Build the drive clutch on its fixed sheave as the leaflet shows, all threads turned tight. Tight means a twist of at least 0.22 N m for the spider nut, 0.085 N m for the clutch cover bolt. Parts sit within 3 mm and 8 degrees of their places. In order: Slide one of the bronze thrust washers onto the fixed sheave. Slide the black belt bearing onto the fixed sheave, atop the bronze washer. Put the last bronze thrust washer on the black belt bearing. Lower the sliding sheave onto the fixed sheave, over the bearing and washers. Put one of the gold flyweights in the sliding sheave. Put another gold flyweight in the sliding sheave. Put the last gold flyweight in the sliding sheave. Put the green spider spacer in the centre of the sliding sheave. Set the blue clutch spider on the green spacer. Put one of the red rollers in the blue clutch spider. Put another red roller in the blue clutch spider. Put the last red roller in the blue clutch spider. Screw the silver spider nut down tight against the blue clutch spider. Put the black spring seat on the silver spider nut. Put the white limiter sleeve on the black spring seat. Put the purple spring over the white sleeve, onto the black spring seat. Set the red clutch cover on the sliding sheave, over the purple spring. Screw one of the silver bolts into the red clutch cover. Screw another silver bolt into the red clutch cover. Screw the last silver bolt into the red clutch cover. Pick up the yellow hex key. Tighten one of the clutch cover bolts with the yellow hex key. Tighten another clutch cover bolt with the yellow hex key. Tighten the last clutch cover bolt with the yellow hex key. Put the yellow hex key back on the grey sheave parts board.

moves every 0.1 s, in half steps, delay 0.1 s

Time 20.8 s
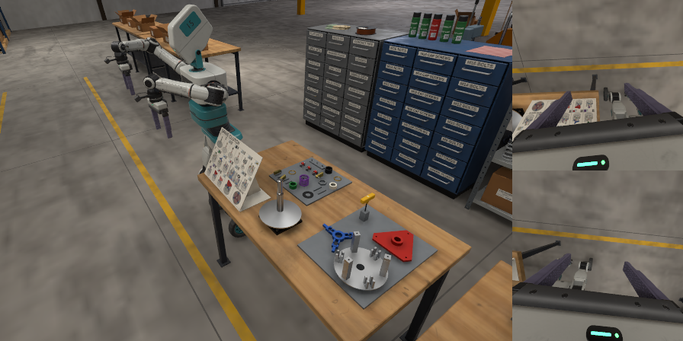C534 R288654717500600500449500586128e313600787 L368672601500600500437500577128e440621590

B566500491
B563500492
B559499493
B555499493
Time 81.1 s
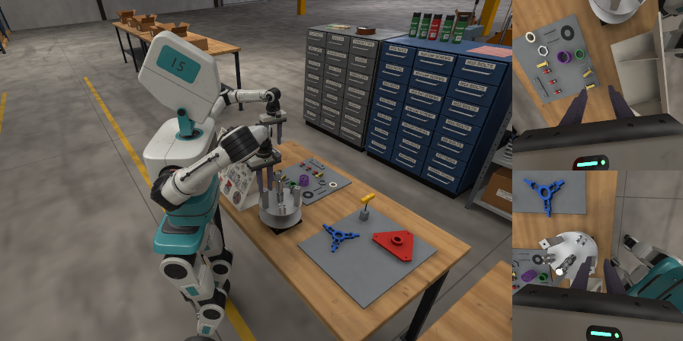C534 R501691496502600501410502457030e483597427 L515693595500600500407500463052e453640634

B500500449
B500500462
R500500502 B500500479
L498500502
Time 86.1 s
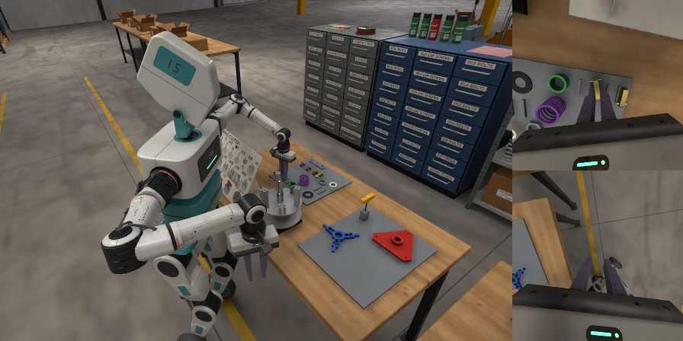C534 R492693396500600500404500473030e423625364 L526747599501600500421501562011e465647629

L500462500
L500436500
L500414500
L500396498
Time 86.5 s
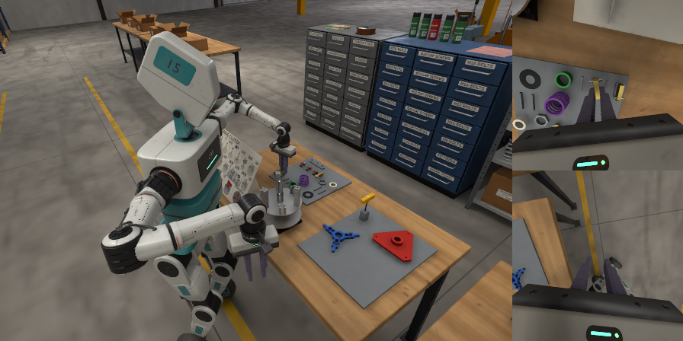C534 R492693396500600500404500473030e423625364 L526736599501600500421501561011e462647630

L499388494
L498388480500496502500
L496392462500492502500
L494406436500486502500
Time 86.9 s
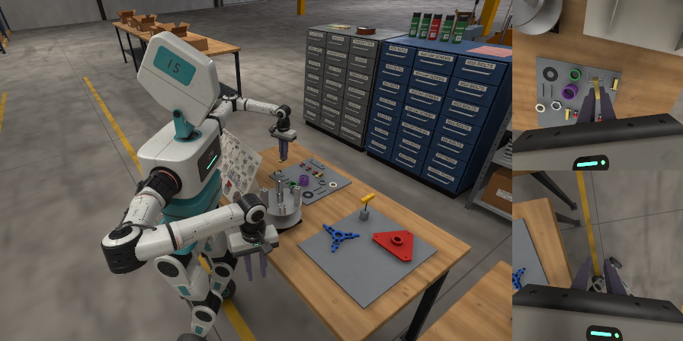C534 R492693396500600500404500473030e423625364 L526712596501600500420501560011e458646631

L492422416500482502500
L492444400500478502500
Re500502500 L491460390500476500500e569474474
L488468385500476500500
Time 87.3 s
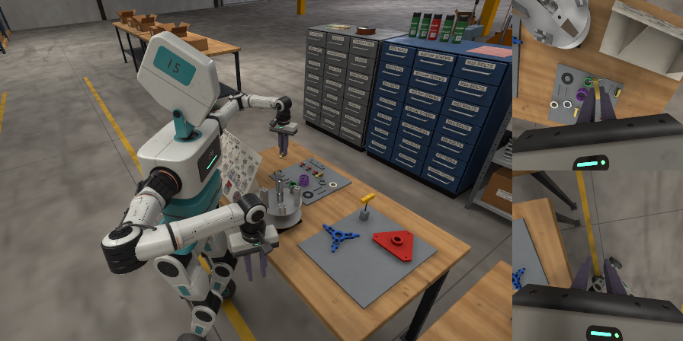C534 R492693396500600500404500473030e423624364 L524697577500600501412500547011e469643628

L488470385498474500500
L488472385498474500500
L490472384498474500500e578460440
L490472384498474500500e574456431
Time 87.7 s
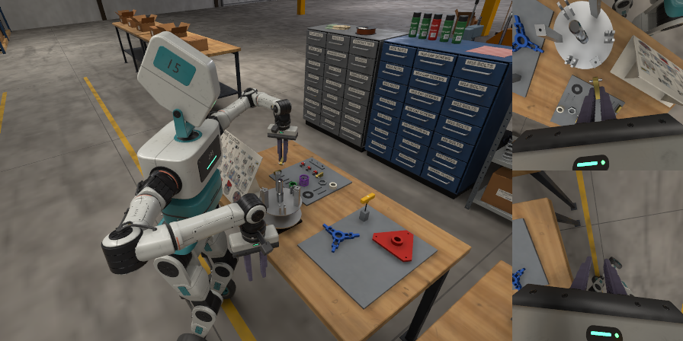C534 R492693396500600500404500473030e423625364 L522690552500600502404500530011e486636619

L488472385498474500500e569456423
L488474385498474498500e563458416
L488480385498474500500e558464409
L491502386498476500500e551474407
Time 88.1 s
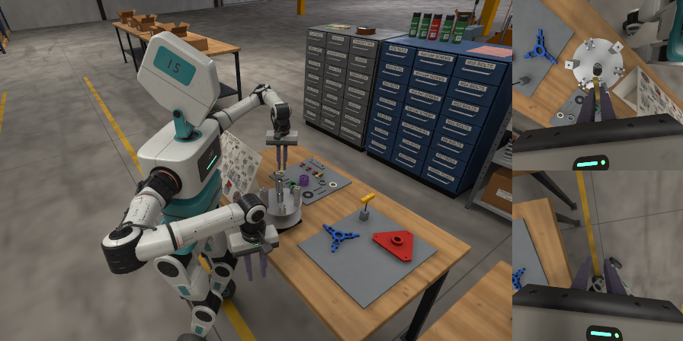C534 R492693396500600500404500473030e424625364 L519684526500600502400500510011e502626601

L492532396498478500500e544490412
L493568426498482498500e533516438
L497592456498490498500e524534465
L500590482496496500500e514538486
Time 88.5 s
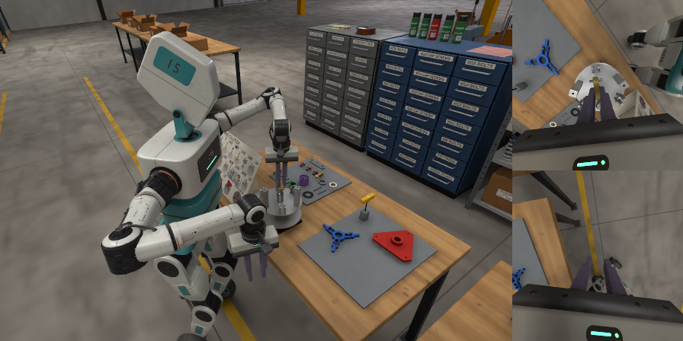C534 R492693396500600500404500473030e424625364 L517694507500600502400500495011e512624582

L500574496
L500548502
L500526502500500498500
hold
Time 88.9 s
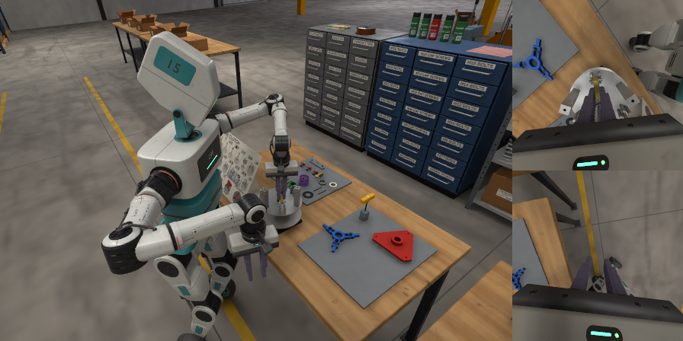C534 R492693396500600500404500473030e423625364 L517708505500600500400500494011e515631580

L500502500
L500500500
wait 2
L500508500
L502516502
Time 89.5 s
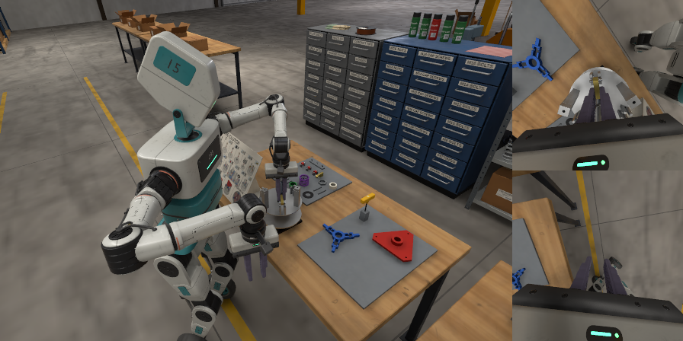C534 R492693396500600500404500473030e423625364 L517709506501600501400501494011e515631580

L502520502
L502522500
L500530500
L500534500
